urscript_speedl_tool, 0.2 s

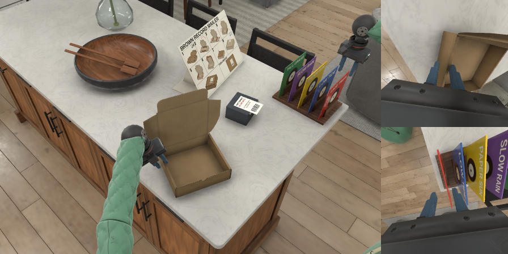R 662 885 1158, 0 100 0, -72 0 70, 38. L -114 1064 805, 39 91 16, 84 -42 35, 26. Base. Camera 2049, 0 73 68, 100 0 0

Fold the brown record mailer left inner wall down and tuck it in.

speedl(in_tool([0.015, 0.019, 0.059, 0.00, 0.00, -0.04]), a=5) # right
rq_move(168) # right
speedl(in_tool([0.000, 0.000, 0.000, 0.00, 0.00, 0.00]), a=5) # left
rq_move(196) # left
set_base([0.000, 0.000, 0.00])
